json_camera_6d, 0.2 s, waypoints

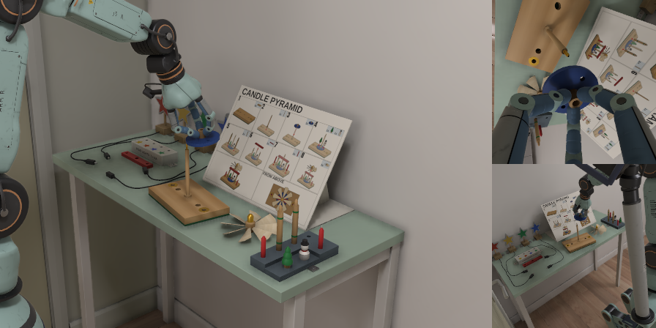R -105 -77 1566, 36 75 56, 76 -58 29, 11, tips 0 -13 144, 12 6 145, -13 7 145. Base. Camera 724, 2 -93 -38
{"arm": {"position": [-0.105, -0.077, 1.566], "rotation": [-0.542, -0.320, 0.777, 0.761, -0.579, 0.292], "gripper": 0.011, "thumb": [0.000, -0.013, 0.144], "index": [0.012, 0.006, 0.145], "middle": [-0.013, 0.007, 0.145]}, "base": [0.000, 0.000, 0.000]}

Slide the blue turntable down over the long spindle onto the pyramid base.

{"arm": {"position": [-0.135, -0.087, 1.580], "rotation": [-0.549, -0.324, 0.770, 0.756, -0.585, 0.293], "gripper": 0.000, "thumb": [0.000, -0.004, 0.139], "index": [-0.006, -0.002, 0.134], "middle": [0.006, 0.000, 0.134]}, "base": [0.000, 0.000, 0.000]}
